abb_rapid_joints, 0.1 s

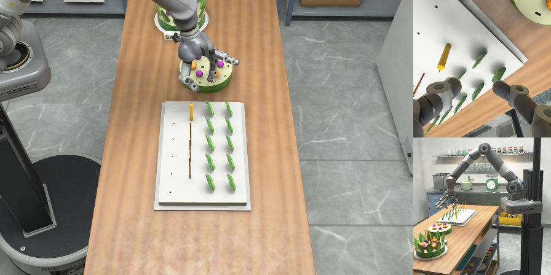R joints 26 32 9 103 -37 41 -27, 619 -245 173, 15 -25 -96, 95 31 7, 40, tips 0 -39 176, 30 125 157, 0 24 178, -30 122 160. Torso joints 868. Base. Camera 183 -1234 1293, 25 55 -80, 92 -40 1
MoveAbsJ [25.7,31.7,8.7,102.6,-37.4,41.3,-26.6], vmax, fine, tool0;
g_MoveTo 40.0;
Set_thumb [0.0,-39.3,175.9];
Set_index [30.3,124.8,156.9];
Set_middle [0.0,24.0,178.1];
Set_ring [-30.3,121.8,159.6];
Set_torso [867.8];
Set_base [0.0,0.0,0.0];

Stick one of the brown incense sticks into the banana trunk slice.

MoveAbsJ [29.1,30.5,8.8,103.1,-35.7,41.7,-29.3], vmax, fine, tool0;
g_MoveTo 26.8;
Set_thumb [0.0,-27.3,175.9];
Set_index [30.3,124.5,157.2];
Set_middle [0.0,21.5,178.1];
Set_ring [-30.3,124.4,157.1];
